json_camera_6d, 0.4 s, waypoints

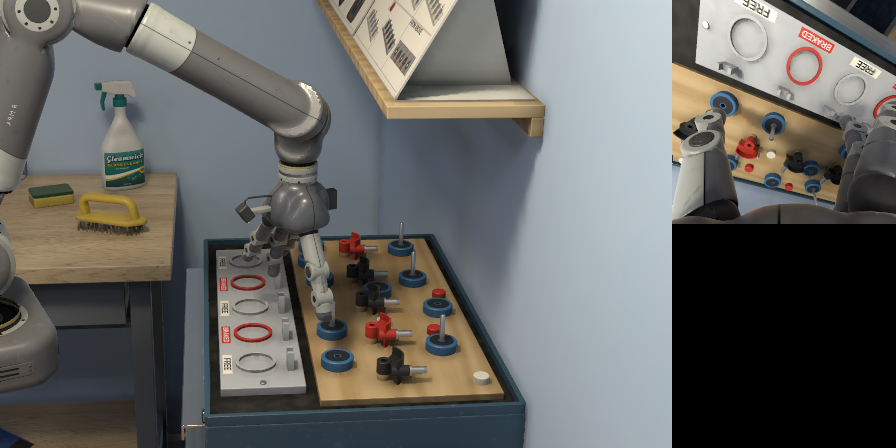R -61 96 1725, -2 94 35, -46 -32 83, 152, tips 0 -93 176, 30 124 158, 0 90 178, -30 124 158. Base. Camera 799, 2 -94 -35
{"arm": {"position": [-0.061, 0.096, 1.725], "rotation": [-0.886, 0.146, -0.439, -0.462, -0.321, 0.827], "gripper": 0.152, "thumb": [0.000, -0.093, 0.176], "index": [0.030, 0.124, 0.158], "middle": [0.000, 0.090, 0.178], "ring": [-0.030, 0.124, 0.158]}, "base": [0.000, 0.000, 0.000]}

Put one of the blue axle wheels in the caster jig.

{"arm": {"position": [-0.057, 0.097, 1.726], "rotation": [-0.901, 0.164, -0.401, -0.433, -0.330, 0.839], "gripper": 0.136, "thumb": [0.000, -0.081, 0.176], "index": [0.030, 0.125, 0.157], "middle": [0.000, 0.078, 0.178], "ring": [-0.030, 0.125, 0.157]}, "base": [0.000, 0.000, 0.000]}
